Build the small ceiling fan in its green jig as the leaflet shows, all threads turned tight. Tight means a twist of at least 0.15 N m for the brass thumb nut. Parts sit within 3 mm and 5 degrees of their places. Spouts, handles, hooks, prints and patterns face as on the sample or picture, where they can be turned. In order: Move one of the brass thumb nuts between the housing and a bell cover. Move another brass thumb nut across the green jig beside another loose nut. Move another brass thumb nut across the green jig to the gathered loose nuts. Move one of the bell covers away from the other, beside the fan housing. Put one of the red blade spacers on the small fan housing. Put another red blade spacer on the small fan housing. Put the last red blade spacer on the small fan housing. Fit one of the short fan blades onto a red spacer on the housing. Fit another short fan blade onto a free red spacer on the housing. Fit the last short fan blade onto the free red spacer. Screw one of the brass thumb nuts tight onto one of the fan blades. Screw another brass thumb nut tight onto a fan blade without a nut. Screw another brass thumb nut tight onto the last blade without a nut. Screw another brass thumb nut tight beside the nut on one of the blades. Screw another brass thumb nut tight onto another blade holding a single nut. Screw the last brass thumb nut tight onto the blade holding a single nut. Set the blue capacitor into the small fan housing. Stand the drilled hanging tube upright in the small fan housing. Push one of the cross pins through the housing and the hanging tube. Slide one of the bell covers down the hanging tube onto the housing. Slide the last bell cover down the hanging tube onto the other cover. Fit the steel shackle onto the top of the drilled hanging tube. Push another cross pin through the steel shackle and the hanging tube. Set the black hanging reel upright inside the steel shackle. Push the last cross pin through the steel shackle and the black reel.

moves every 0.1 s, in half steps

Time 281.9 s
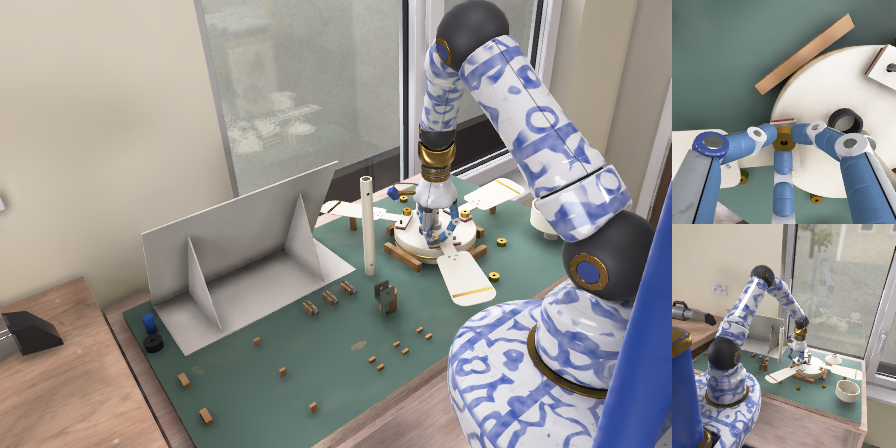C531 R543658491500600501560500580015t500484646i513508646m486507646e542540431

R500498500501612498500
R500498500502612501500
R500498500502612501500
R500498500500612500500
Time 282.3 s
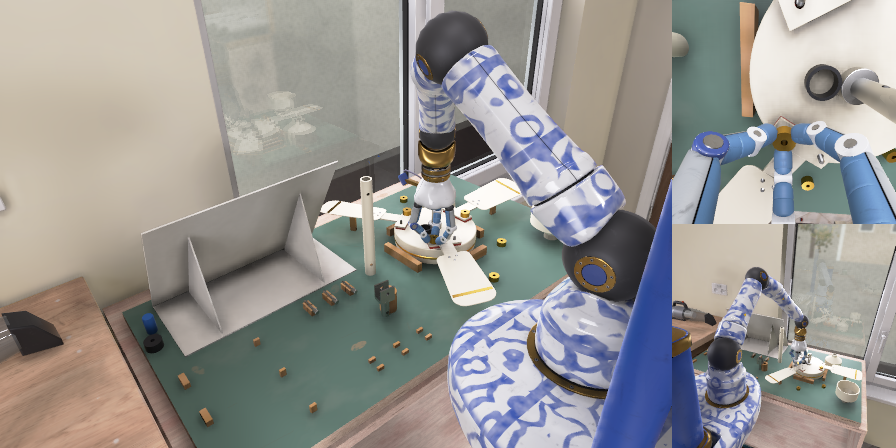C531 R543658491500600501598500520015t500484646i513508646m486507646e534543429

R500498500500612500500e460524487
R500498500500614500500m520491488
R500498500500612500500t500511495i485493492m515493492
R500498500500612500500t500504499i495497498m505497498
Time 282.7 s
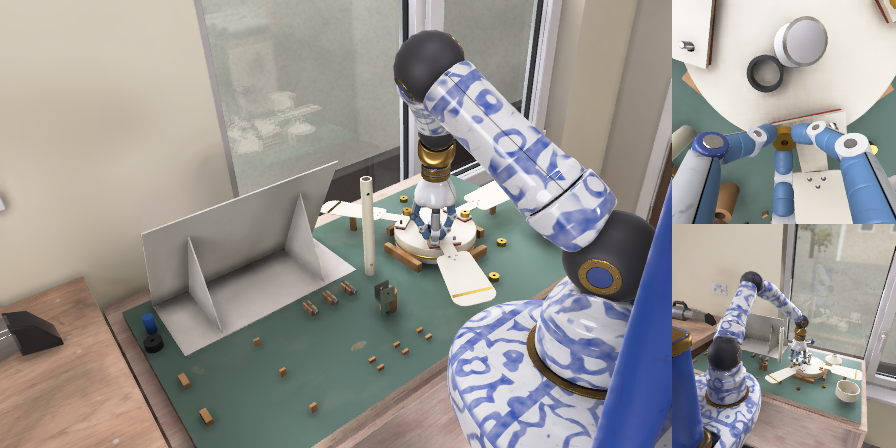C531 R543658491500600501574501433015t500484646i513508646m486508646e527548427

R500498500501602498500t500499500i500501500m499500500
R500498500501566498500t500499500i501501500m499500500
R500500500500524500500t500498499i501501499m498500499
Rt500498499i501501499m498500499
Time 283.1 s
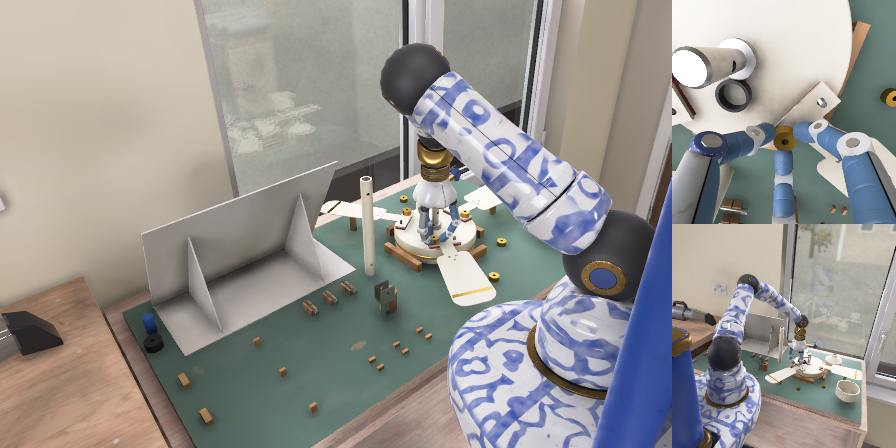C531 R542658491500600501533501406020t500483646i516509647m485509647e523551425

hold
R500498500500492500500t500499500
R501498498500454500500
R501500498500412500500i501501500m498501500
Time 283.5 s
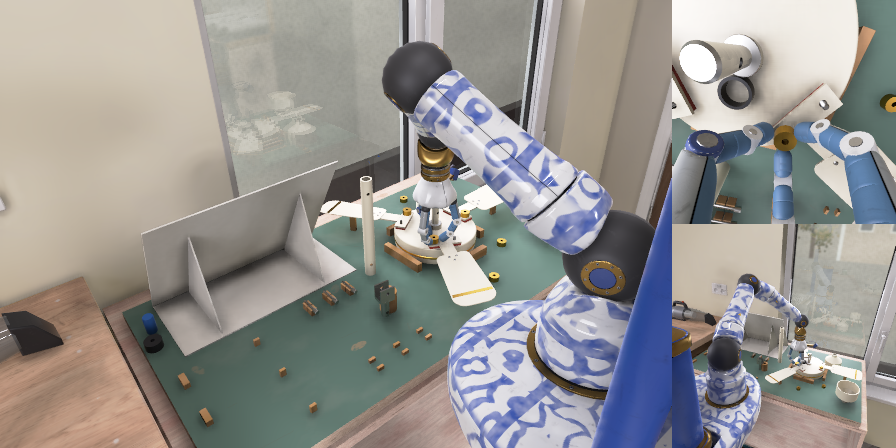C531 R542658491500600501539501408022t500481645i517510646m483509646e524550426

R502500501500392500500t500499501m498502501
R502500501500388500500i502501501
R500498500500388500500t500498501
R500498500500390500500e527482508
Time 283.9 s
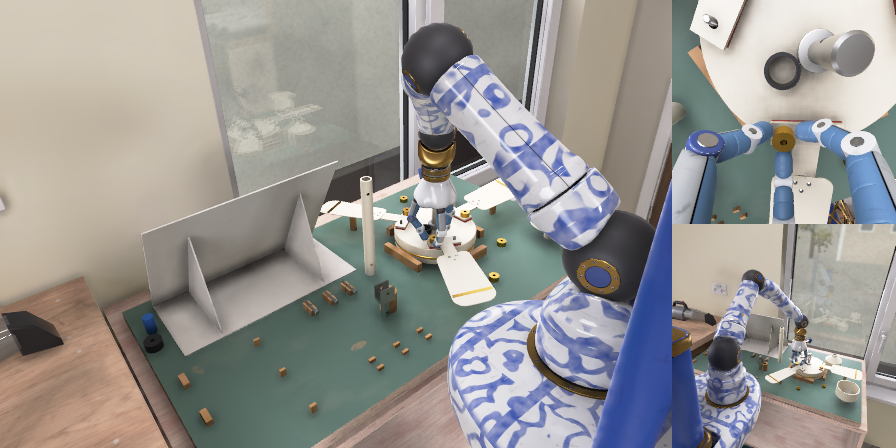C531 R543658491500600501596500472026t500480646i518511647m482510647e531545428

R500498500500388500500
R500500500500388500500
R500500500498390499500
R500498500498390499500
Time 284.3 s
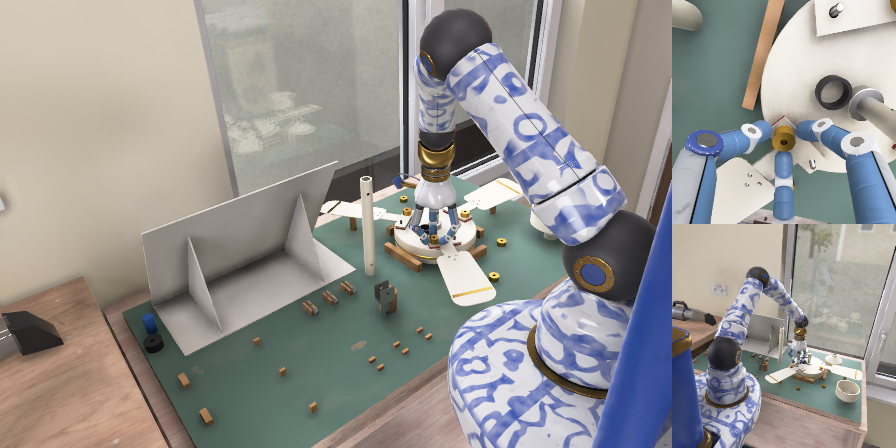C531 R543658491500600501590499543027t500479646i518511647m481510647e537542430

R500498500500388500500
R500500500500388500500
R500500500500386500500
R500500500500388500500
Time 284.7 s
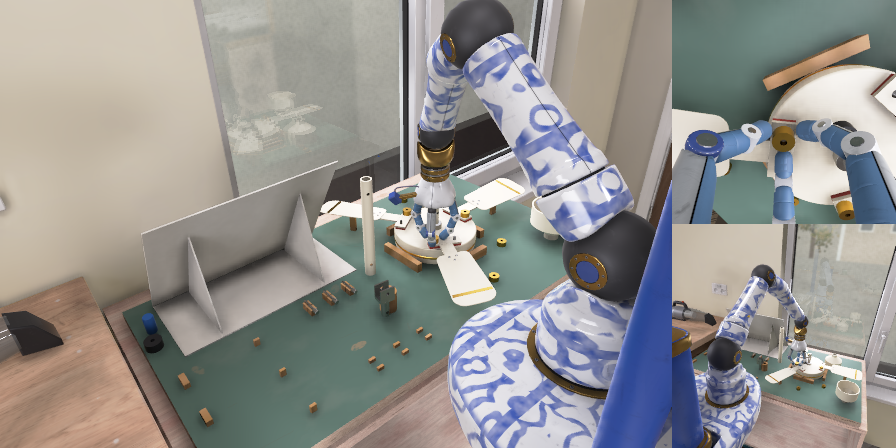C531 R543658492501600502520498598027t500479646i518511647m481510647e545539432

R501498498498388499500
R500500500498388499500
R499500502497388501500
R500500500499388502500
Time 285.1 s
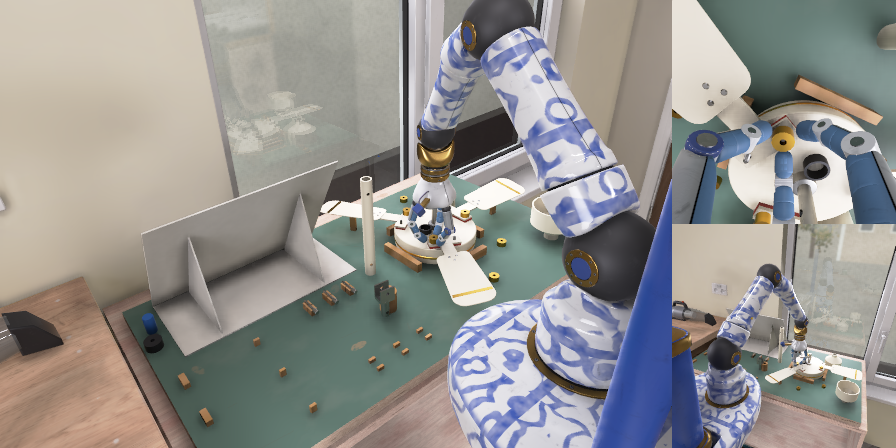C531 R542658492500600501441500581027t500479646i518511647m481510647e553538435

R501498498500388500500
R501498498500390500500
R500500500498388499500
R500500500500388500500
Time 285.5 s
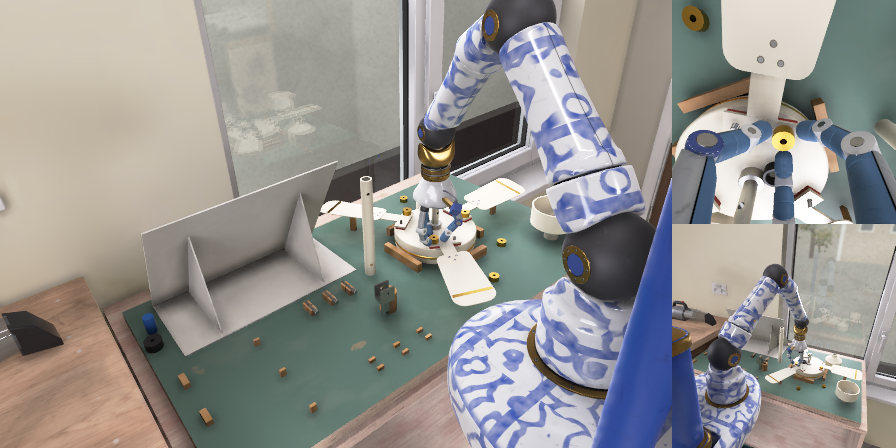C531 R543658491500600501402500521027t500479646i518511647m481510647e560537437

R500500500500388500500e529502509
R500500500500390500500
R500500500500390500500
R500500500500388500500
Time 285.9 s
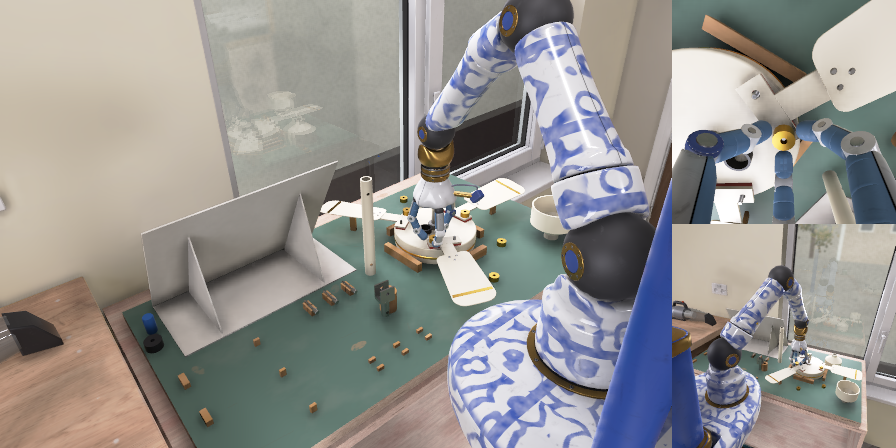C531 R543658491500600501424501435027t500479646i518511647m481510647e567538439

R500500500500388500500
R500500500498388499500t500502500i497498500m503499500
R500500500498388499500t500505500i495497500m505498500
R500500500500396500500m505497500
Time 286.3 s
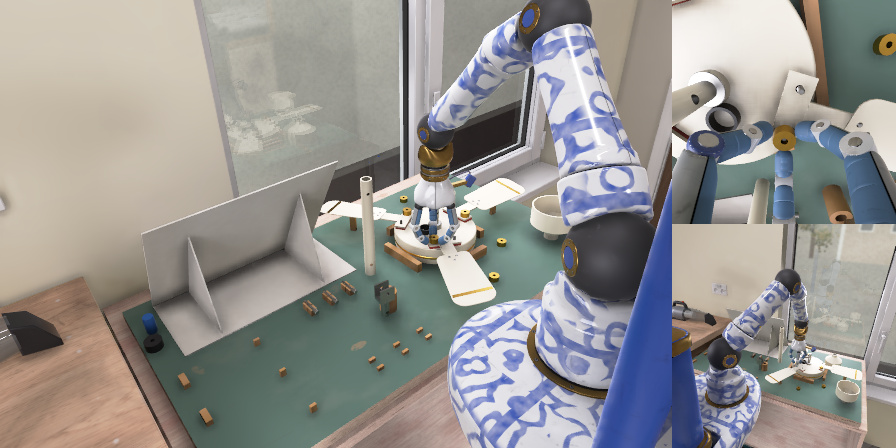C531 R543658492501600501497501400023t500481646i516510647m483510647e575540442

R500500500500434500500t500505500i496497500m505497500
R500500500500476500500t500501499i497497498m503498498
R500500500t500506496i490493494m510495494
Rt500509495i486491492m513493492
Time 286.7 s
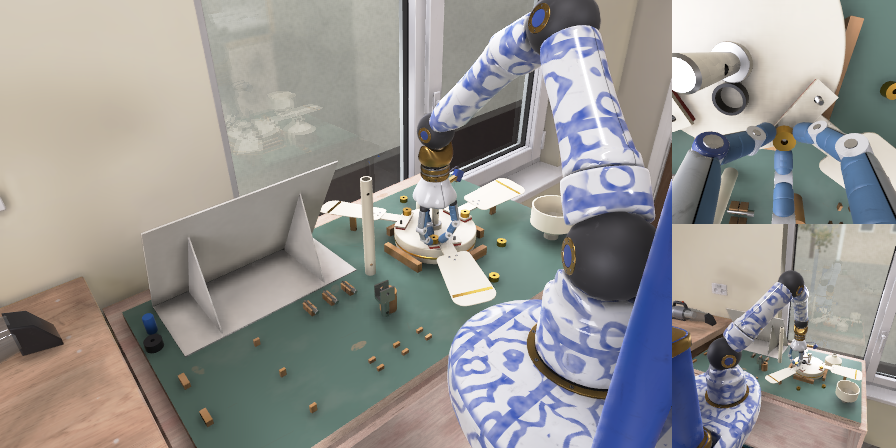C531 R543658491501600501527501404018t500483646i514509647m486508647e577541443

R500498500499508502500t500511495i485491491m514493492
R500498500499546502500i485490491m515492491
R500498500500588500500t500511495
R498498499501608498500i483490490m516491490
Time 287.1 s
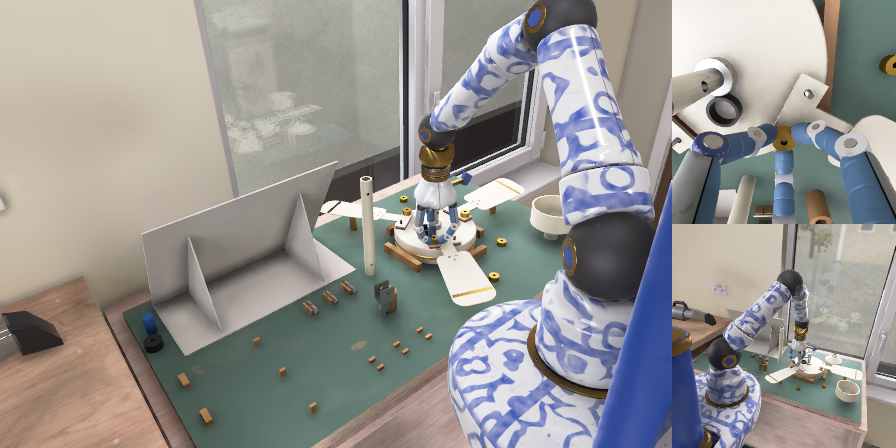C531 R543658491500600501494501400016t500484646i514508646m487508646e575540442

R500498500501612498500t500513493i481490488m517490489
R500498500502612501500t500515492i478489486m519488487
R500498500502612501500t500516492i477489486m520487487e461492485
R500498500500612500500
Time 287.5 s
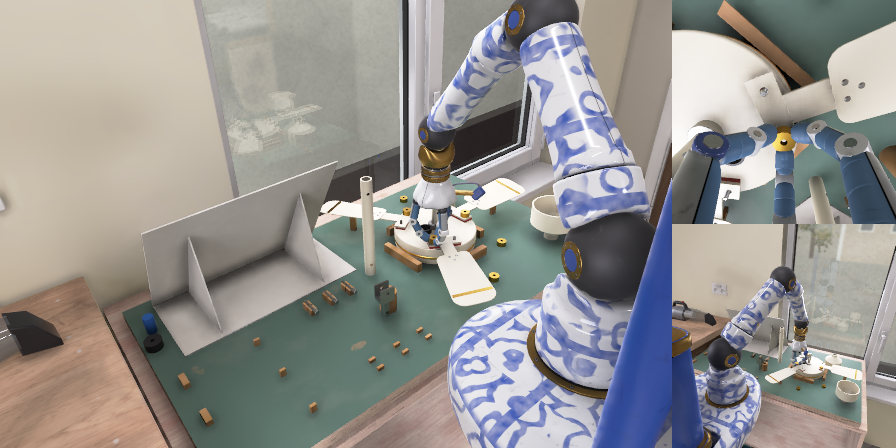C531 R543658491500600501430501429015t500484645i514508646m487508646e567538439

R498496499500612500500
R500498500500612500500
R500498500500612500500
R500498500500612500500
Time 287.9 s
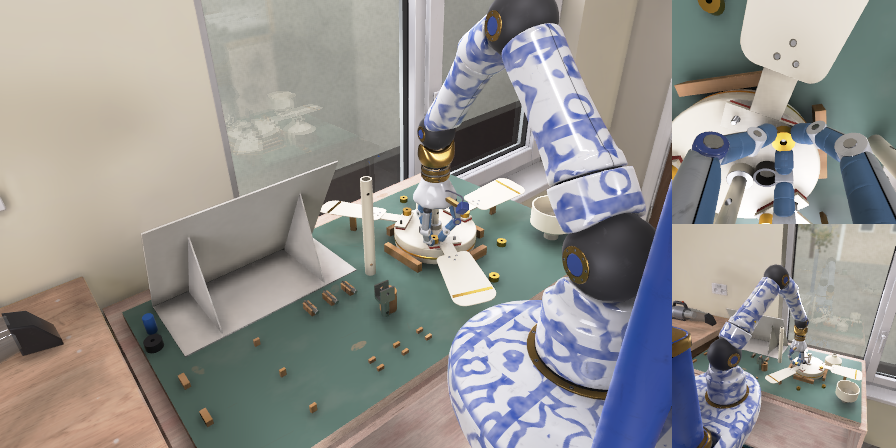C531 R543658491500600501401500514015t500484646i514508646m487508646e560538437

R498498499500612500500
R498498499500612500500
R500498500500610500500
R498498499500612500500
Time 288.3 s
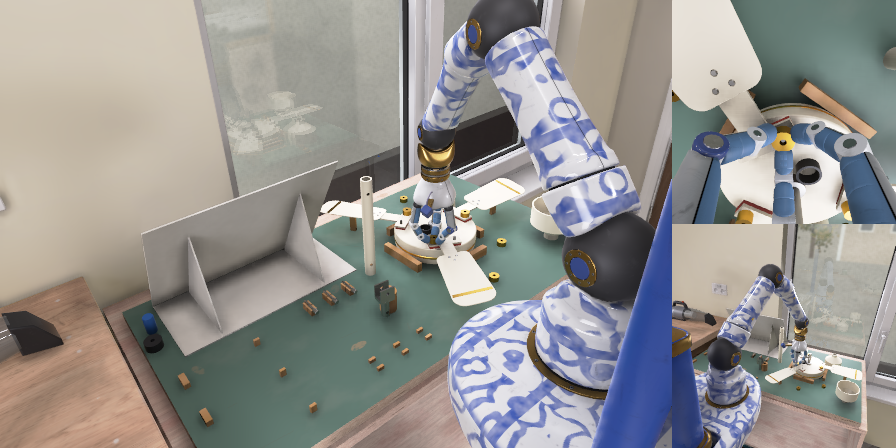C531 R543658491500600501444499583015t500484646i513508646m487507646e553538435

R498498499500612500500
R498498499500612500500
R500498500501610498500
R500498500501612498500e456508485
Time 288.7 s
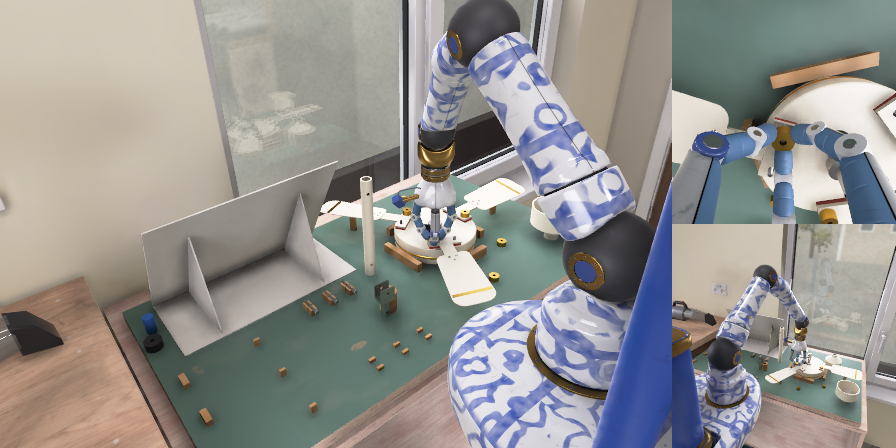C531 R543658492500600501523499597015t500484646i513508646m486507646e545540433

R498498499502612501500
R498498499502612501500
R500498500500612500500
R500498500500610500500
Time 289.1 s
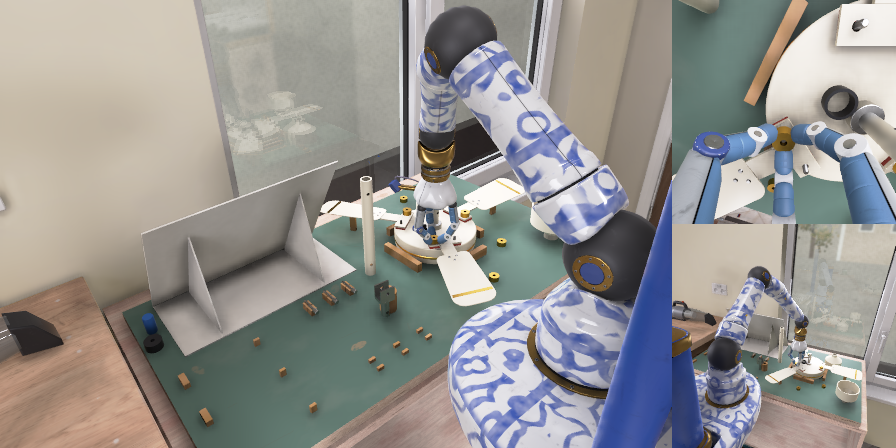C531 R543658491500600501581499558015t500485646i513508646m486508646e537542430

R500498500500612500500
R498498499500612500500
R498498499501612498500
R500498500501614498500
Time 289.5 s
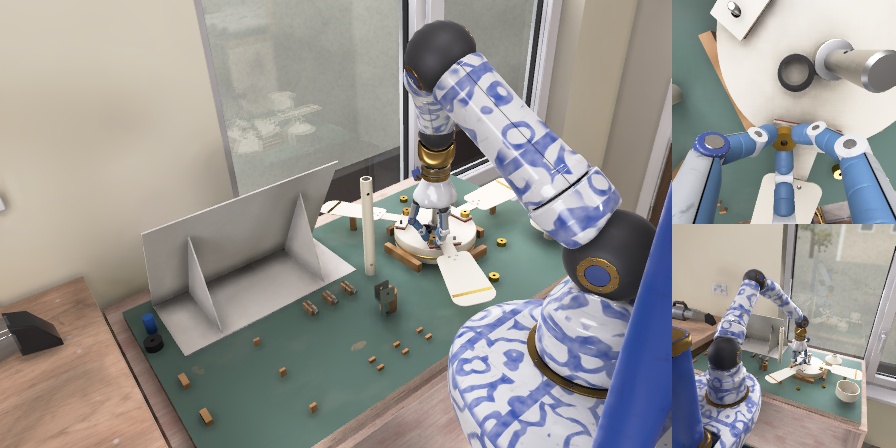C531 R543658491500600501595500469015t500485645i513509646m487508646e530546428

R500498500502612501500e463524485
R500498500502610501500
R500498500500604500500
R500498500500566500500m520486486
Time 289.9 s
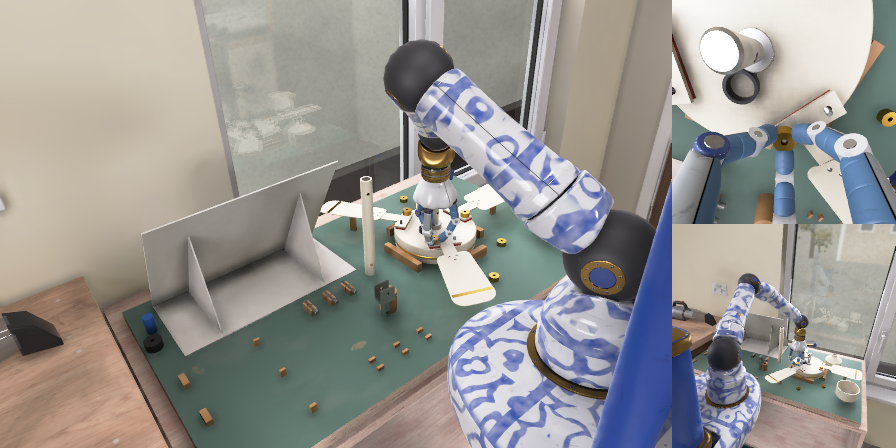C531 R543658491500600501552501414015t500485645i513509647m487508646e523551426

R500498500500526500500
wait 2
Rt500511494i483491490m515489490
Rt500504498i494497497m505496497
Rt500499500i501500500m499500500
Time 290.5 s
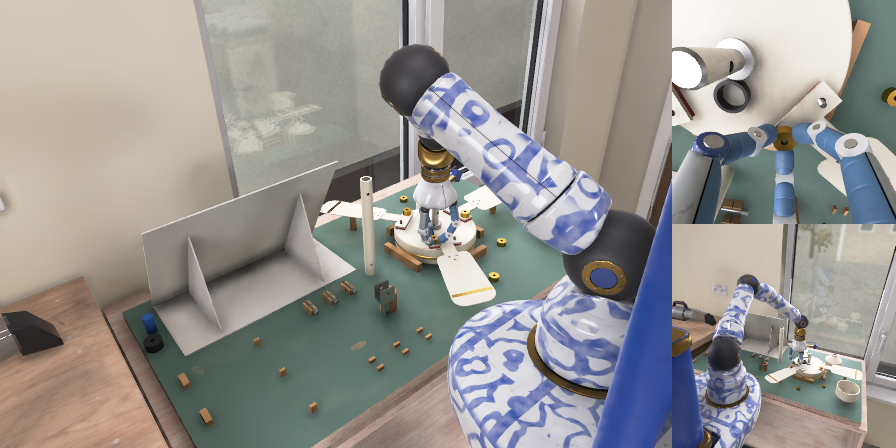C531 R542658491500600501533501405017t500484646i515509647m487509646e522552425

Rt500499500i501500500m499501500
Rt500498500i501501500m499501500
Rt500498500m498501500
Rt500497500i501501500
Rt500499500i501501500
hold
Rt500499500i502500499m498500499
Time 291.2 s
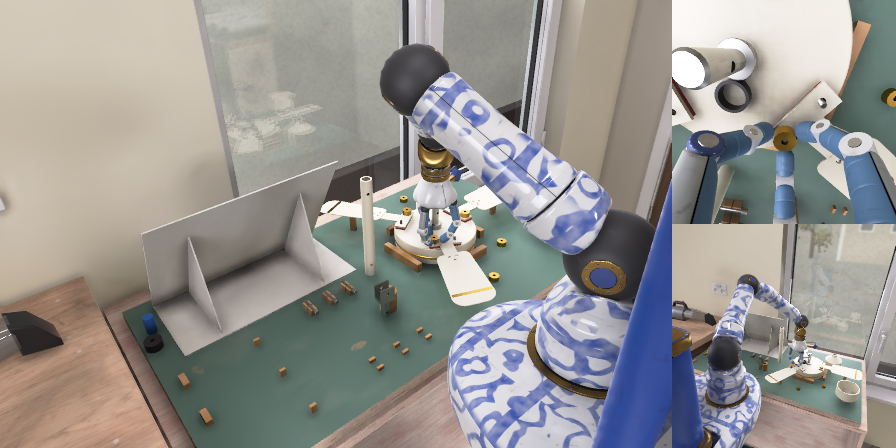C531 R543658491500600501533501406023t500481646i517511647m484511647e522551425

R500500500500492500500m498500500
R500500500500456500500t500498501
R500498500500418500500
R501498498500400500500
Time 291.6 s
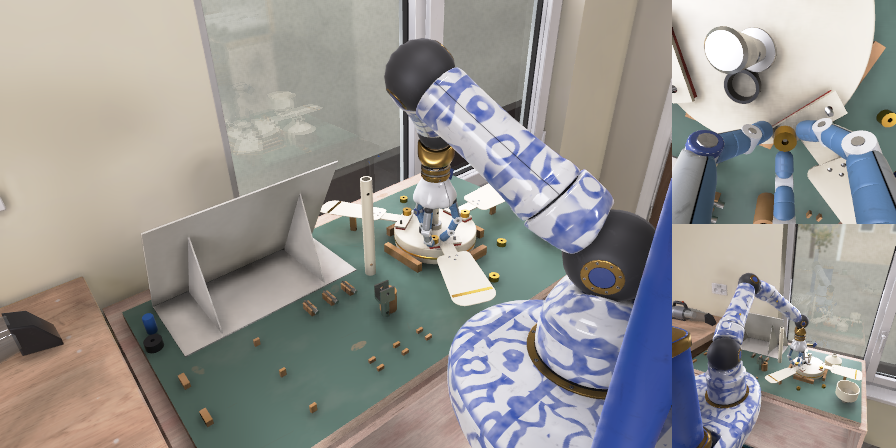C531 R542658491500600501553501415026t500479646i518511646m482511646e525549426

R500498500500396500500
R500498500500396500500
R500498500498396499500
R500500500500396500500
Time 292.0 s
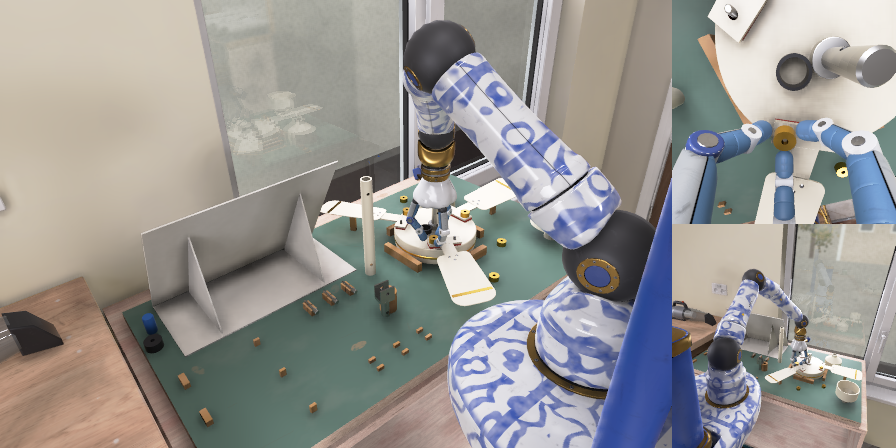C531 R542658491500600501597500475026t500479647i519511646m482511647e532545428

R502500501500396500500
R502498501500396500500
R500498500500396500500e525488508
R500498500500396500500
